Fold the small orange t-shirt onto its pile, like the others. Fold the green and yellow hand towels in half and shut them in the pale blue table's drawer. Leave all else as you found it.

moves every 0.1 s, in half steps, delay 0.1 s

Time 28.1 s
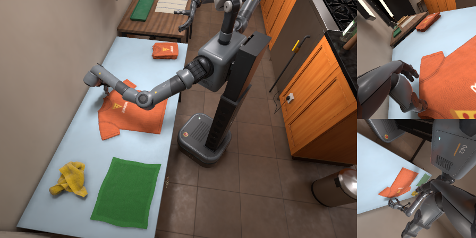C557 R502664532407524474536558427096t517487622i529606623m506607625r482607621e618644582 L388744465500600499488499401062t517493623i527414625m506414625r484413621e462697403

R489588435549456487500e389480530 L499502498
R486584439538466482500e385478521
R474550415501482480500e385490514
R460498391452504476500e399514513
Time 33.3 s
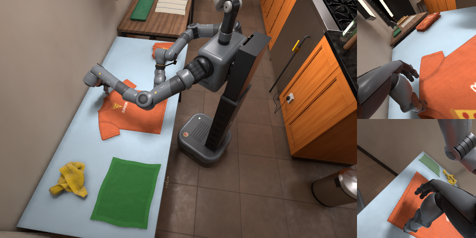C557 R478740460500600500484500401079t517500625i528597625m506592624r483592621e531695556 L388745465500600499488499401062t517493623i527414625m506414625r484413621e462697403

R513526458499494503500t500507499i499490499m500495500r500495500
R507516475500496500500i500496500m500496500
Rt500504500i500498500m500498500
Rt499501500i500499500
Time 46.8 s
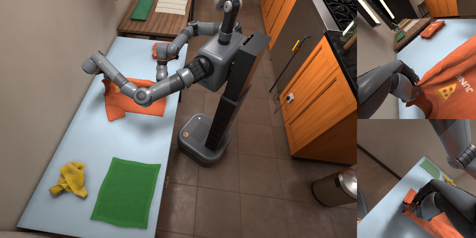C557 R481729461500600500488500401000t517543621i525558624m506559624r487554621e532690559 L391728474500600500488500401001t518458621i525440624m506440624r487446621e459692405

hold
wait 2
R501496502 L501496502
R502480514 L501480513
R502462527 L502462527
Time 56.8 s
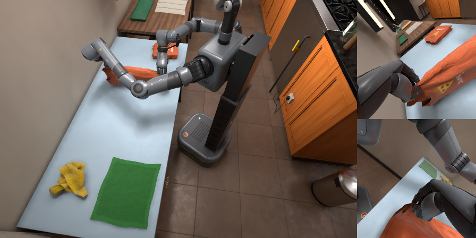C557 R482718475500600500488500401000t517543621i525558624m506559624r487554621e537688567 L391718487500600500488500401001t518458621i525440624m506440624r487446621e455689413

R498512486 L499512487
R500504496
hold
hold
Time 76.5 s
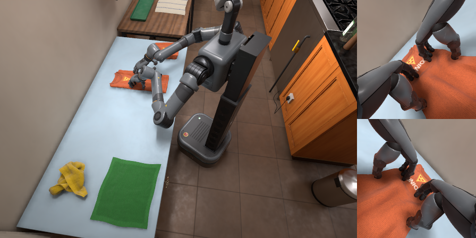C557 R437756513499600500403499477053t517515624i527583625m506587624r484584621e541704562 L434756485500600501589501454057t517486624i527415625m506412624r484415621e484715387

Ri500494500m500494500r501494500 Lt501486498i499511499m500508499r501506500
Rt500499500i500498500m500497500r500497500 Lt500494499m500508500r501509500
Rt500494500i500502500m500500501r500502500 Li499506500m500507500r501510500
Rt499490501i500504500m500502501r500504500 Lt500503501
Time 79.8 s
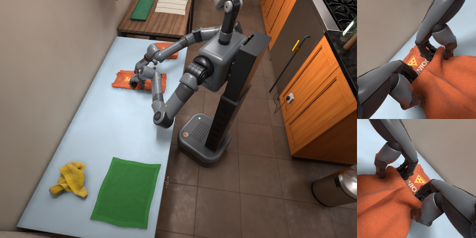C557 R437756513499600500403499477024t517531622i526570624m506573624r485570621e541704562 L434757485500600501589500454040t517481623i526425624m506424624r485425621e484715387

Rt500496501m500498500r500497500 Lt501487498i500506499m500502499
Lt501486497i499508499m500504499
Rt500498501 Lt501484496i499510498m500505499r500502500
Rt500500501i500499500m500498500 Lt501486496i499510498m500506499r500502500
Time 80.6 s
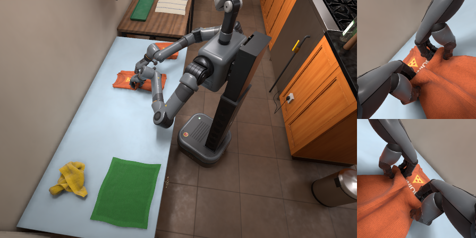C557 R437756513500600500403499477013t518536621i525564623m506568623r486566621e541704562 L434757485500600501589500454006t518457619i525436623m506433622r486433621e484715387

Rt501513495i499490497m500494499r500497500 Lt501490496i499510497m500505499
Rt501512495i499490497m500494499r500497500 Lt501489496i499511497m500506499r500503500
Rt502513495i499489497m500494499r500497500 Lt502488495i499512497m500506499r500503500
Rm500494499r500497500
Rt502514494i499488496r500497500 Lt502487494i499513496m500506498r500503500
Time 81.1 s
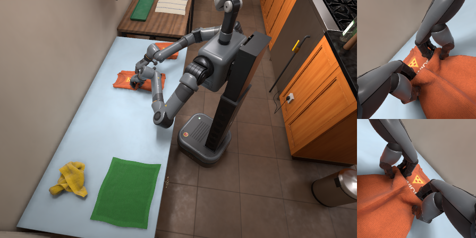C557 R437756513499600499403499477004t518541620i525561623m506563623r486561621e541704562 L434757485500600501589501454005t518457620i525437624m506436623r486438621e484715387

Rt502515494i499487496m500493498r500497500 Lt502486494m500506498
Li499513496m500506498
Lr500502500
Rt502516493i499487496m500493498r500498499 Lt502485494i499514496
Rt502517493 Lm500506499
Ri499486495
Rm500493498r500498500 Lt502484493i499514495m500507498r500502500
Rt502518492 Li499515495
hold
Rm500492497 Lr500502499
R500500504 L501502497
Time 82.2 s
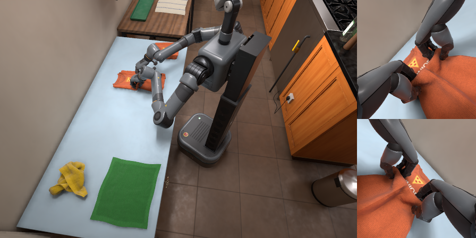C557 R437756513499600499403499477004t518541621i525561624m506562624r486558621e541704562 L434757485500600501589501454004t518458620i525438624m506437624r486440622e484715387

R500494504i499485495 L501496497t502483493m500507498
R500490504 L499490498
R501488502 L499486498
R501486502t502519492r500498500 L499484498t502482492i499516494m500508497r500502500
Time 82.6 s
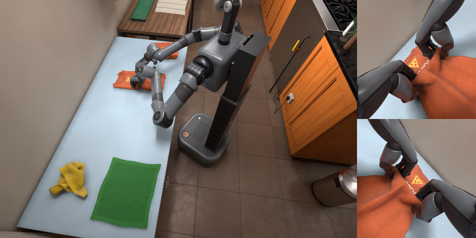C557 R437754513500600500403500477003t518541621i525561624m506561624r487557621e541703562 L434755485501600500589500454004t518458621i525437625m506437624r486441621e484714387

R500484500 L499482498
R500486500 L500482500
R501486502m500492497 L500482500
R499478503i499485494 L498476501e489488500
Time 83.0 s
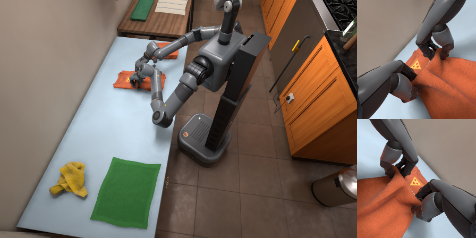C557 R437751513500600500403500477003t518541621i525561624m506561624r487556621e541702563 L434751485500600500589500454004t518458621i525437625m506438624r486442621e483713387

R496470502 L496470500e487484499
R496466502 L496466500
R496466502 L496466500
R496466502 L497466499
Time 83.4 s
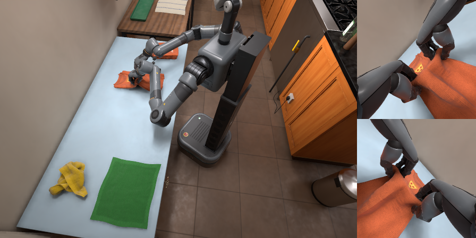C557 R436744513500600500403500477003t518541621i525561624m506561624r487556621e539699564 L433744485501600500589500454004t518458621i525437625m506438624r486442621e480711387

R496466502e494478507 L496466500
R497466503 L496466500
R497466503 L496466500
R494466502 L495466498
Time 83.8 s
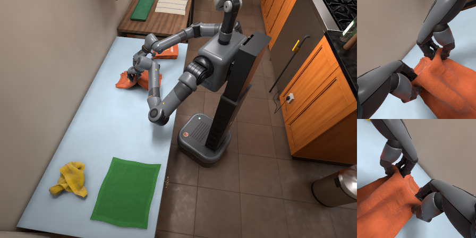C557 R435737514500600500403500477003t518541621i525561624m506561624r487556621e538695565 L432736485500600501589500454004t518458621i525437625m506438624r486442621e478709388

R496466502 L497466499
R496466502 L497464499
R497466503 L496466500
R499478503 L497480499
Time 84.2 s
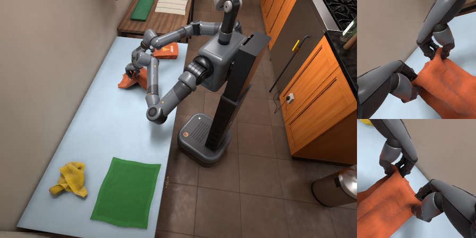C557 R435729514500600499403500477003t518541621i525561624m506561624r487556621e537692565 L431729485501600501589500454004t518458621i525437625m506438624r486442621e476707389

hold
hold
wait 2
R496490502 L497488499
R494478502 L495476498500498500500
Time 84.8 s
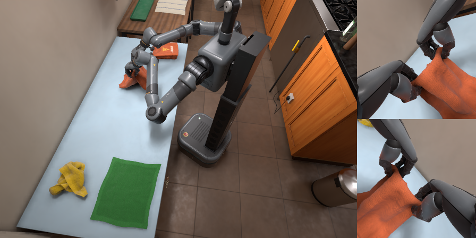C557 R434728514500600499403500477003t518541621i525561624m506561624r487556621e536691565 L431728485501600500589500454004t518458621i525437625m506438624r486442621e475706389

R495472504501502502500 L493472499
R495474504 L493474499498498501500
R495474504502502499500 L493474499
R495474504 L495474498500498500500
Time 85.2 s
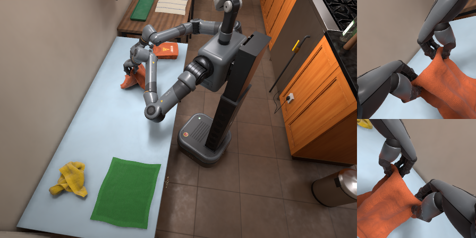C557 R433722514499600500402499478003t518541621i525561624m506561624r487556621e535688565 L429722485500600500590500455004t518458621i525437625m506438624r486442621e473705391

R495474504500502500500 L495474498
R495474504 L493472499500498500500
R493472505500502500500 L493472499
R493474505 L493474499500498500500
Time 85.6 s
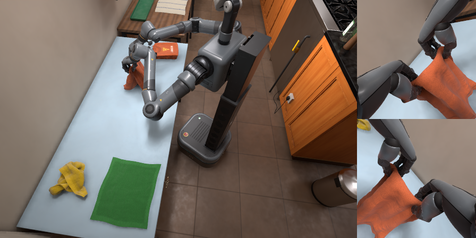C557 R432716515500600500402500479003t518541621i525561624m506561624r487556621e534685564 L428716485501600500590500456004t518458621i525437625m506438624r486442621e471703392

R495474504 L495474498500498500500
R495474504500502500500 L493474499
R496472510 L494474502498498501500
R496474517502502499500 L495472509
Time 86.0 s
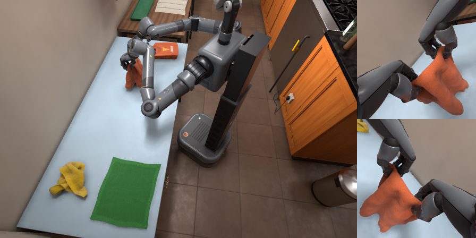C557 R431711515500600499402500480003t518541621i525561624m506561624r487556621e532682564 L427711485501600500590500457004t518458621i525437625m506438624r486442621e468701394

R498474520 L496472512500498500500
R497472519 L497472514
R497472519500502500500e500478506 L496474512
R497474519 L496472512500498500500
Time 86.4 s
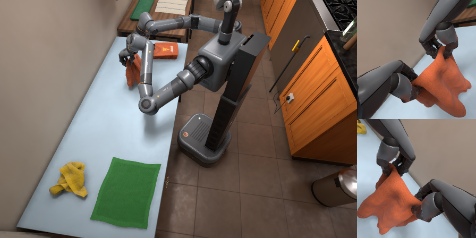C557 R430704518500600500402500481003t518541621i525561624m506561624r487556621e532678564 L426704488500600500591500458004t518458621i525437625m506438624r486442621e465699399

R499474518 L496472512
R498472520 L496472512
R498472520500502500500 L496474512498498501500
R499474518 L496476512
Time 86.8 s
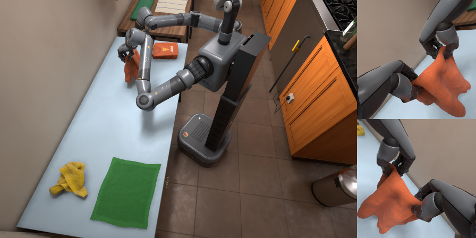C557 R429698521500600500402500482003t518541621i525561624m506561624r487556621e532675565 L426698491501600500591500459004t518458621i525437625m506438624r486442621e461696404

R498486512 L498484505
hold
hold
L499500498
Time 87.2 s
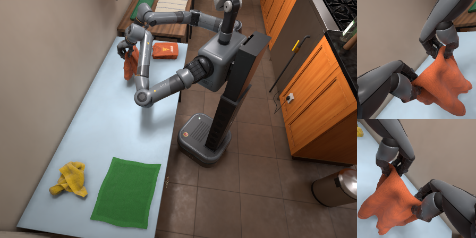C557 R429696523500600499402500482003t518541621i525561624m506561624r487556621e532674565 L425696492500600500591500459004t518458621i525437625m506438624r486442621e460695405

hold
hold
hold
hold
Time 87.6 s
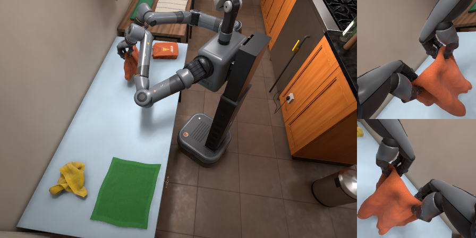C557 R429696523500600499402500482003t518541621i525561624m506561624r487556621e532674565 L425695493500600500591500459004t518458621i525437625m506438624r486442621e460695405

hold
hold
hold
hold
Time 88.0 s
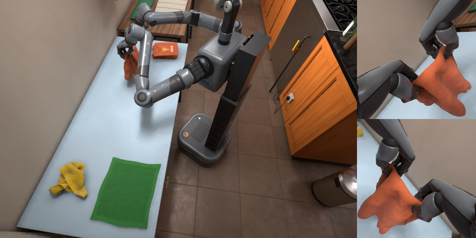C557 R429696522500600499402500482003t518541621i525561624m506561624r487556621e532674565 L425695493500600500591500459004t518458621i525437625m506438624r486442621e460695405

hold
hold
hold
hold
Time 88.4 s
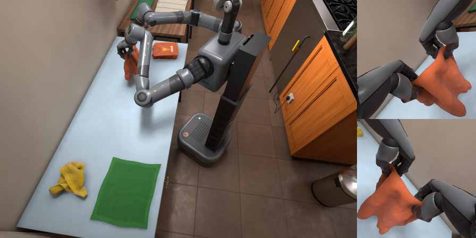C557 R429696522500600499402500482003t518541621i525561624m506561624r487556621e532674565 L425695492500600500591500459004t518458621i525437625m506438624r486442621e460695405

hold
R502502525501500502500 L501502519501498502500
R501502545502498506500 L501502539500498504500
R501502556500498506500 L502502549500496506500
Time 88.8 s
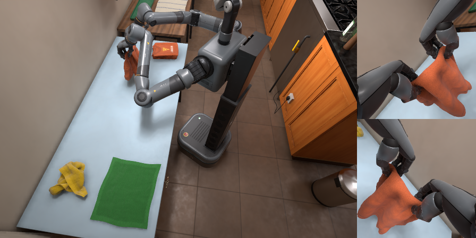C557 R429696525499600500402499482003t518541621i525561624m506561624r487556621e534675567 L426696495500600500591501460004t518458621i525437625m506438624r486442621e459695409

R501504556500498504500 L502502549500496506500
R500504554500498506500 L502502547500496506500
R499502550500498506500 L501502545500496506500
R500502552502498506500 L502502547500498506500
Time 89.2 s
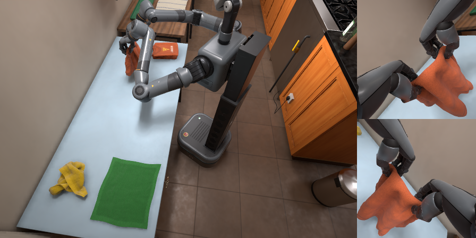C557 R429696536494600500402494480003t518541621i525561624m506561624r487556621e538677571 L426696506495600500592505462003t518458621i525437625m506438624r486442621e456694418

R500502554502498506500 L502504547500498506500
R501504556500498506500 L502504547500496506500
R500504554500498504500 L502502549500496506500e492490540
R500502554500498504500 L502502547500496506500
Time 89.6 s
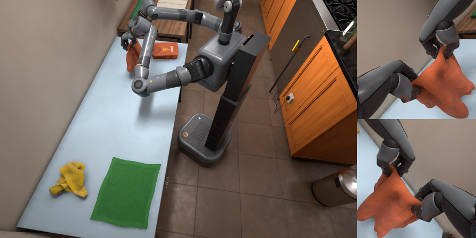C557 R429696548490599500403490477003t518541621i525561624m506561624r487556621e541678574 L426696518490600500593509464003t518457621i525437625m506438624r486442621e454693427

R500502554500498506500 L504502546500498506500
R500504552502498506500 L504502546500498506500
R500504554502498506500 L502502547500496506500
R500502554500498506500 L502502547500496506500
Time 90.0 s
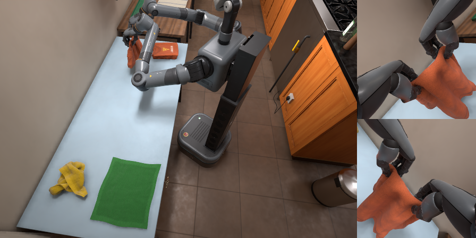C557 R428697557486599500404487476003t518541621i525561624m506561624r487556621e544679576 L427697527487599500593512465003t518457621i525437625m506438624r486442621e454691437

R500504554500498506500 L502502547500496506500
R500504554500498506500 L502502547500498506500
R500502554500498506500 L502502547500498506500
R500502554502498506500 L504504548500496506500
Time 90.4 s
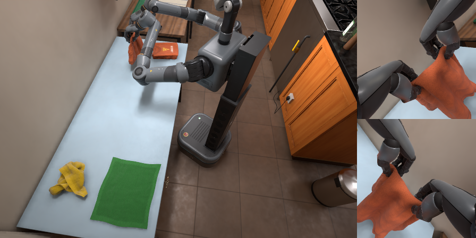C557 R428697568482598499405482474003t518541621i525561624m506561624r487556621e546680577 L427697538483599500593516467003t518457621i525437625m506438624r486442621e454690447

R500502552502498506500 L502502547500496506500
R500502552500498506500 L502502547500498506500
R501504551500498506500e505492507 L502502547500498506500
R500504554500498506500 L502502547500496506500
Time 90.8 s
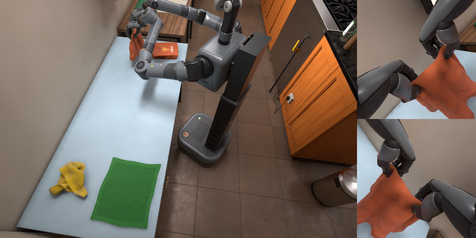C557 R428698579477597499407478471003t518541621i525561624m506561624r487556621e547679578 L428697549478598499593520470003t518457621i525437625m506438624r486442621e457688456

R500502554502498506500 L504502548501496508500
R500502554502498506500 L504504548
R500502554500498506500 L502502547500498506500
R500502552500498506500 L502502547501498508500e516482539
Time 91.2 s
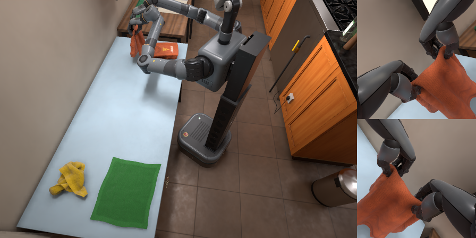C557 R428698589474597499408475470003t518541621i525561624m506561624r487556621e546678578 L428698559475597499593524471003t518457621i525437625m506438624r486442621e460685466

R500502552502498506500 L502502547500496506500
R500502552502498506500 L502502547500496506500
R501502549500498506500 L503502544500498506500
R502502532 L502502525
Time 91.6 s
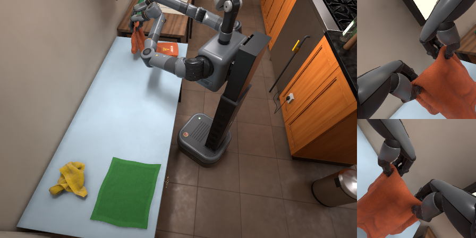C557 R427698600469595498410470467003t518541621i525561624m506561625r487556621e543675576 L429698570470595498592528474003t518457621i525437625m506438625r486442621e465681475

R501502513 L500500506
hold
L498500496
hold
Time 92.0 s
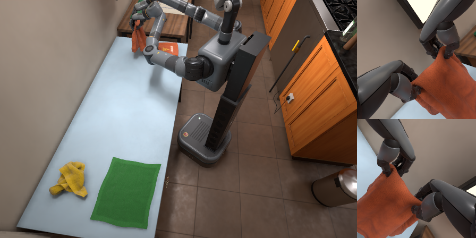C557 R427698601469595498410470467003t518541621i525561624m506561625r487556621e542675575 L429698571470595499592529474003t518457621i525437625m506438625r486442621e466681476

hold
hold
L499500498
hold
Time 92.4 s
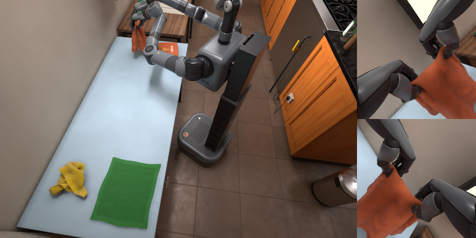C557 R427698601469595498410470467003t518541621i525561624m506561625r487556621e542675575 L429698572470595499592529474003t518457621i525437625m506438625r486442621e466681476

hold
hold
hold
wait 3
R510508503 L507508495501500502500
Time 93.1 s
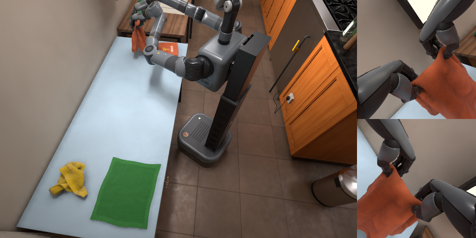C557 R427698601469595498410470467003t518541621i525561624m506561625r487556621e542675575 L429698572470595499592529474003t518457621i525437625m506438625r486442621e466681476

R517516500501500502500 L514516492
R521520498 L519518492500498504500
R519518499501502502500 L519518492
R518518497502502504500 L519518492499500503500
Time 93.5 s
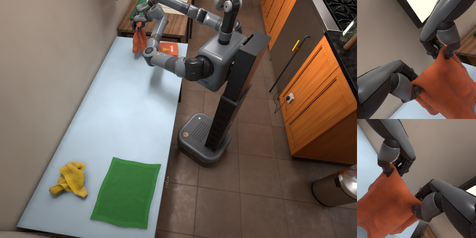C557 R431702600467595499411469468003t518541621i525561624m506561625r487556621e548680579 L433702570468595499591531474003t518457621i525437625m506438625r486442621e466684475

R520520496 L516518491
R520520496499500503500 L517520493499500503500
R521518498499500503500 L519520492
R524516501 L524516495501500502500
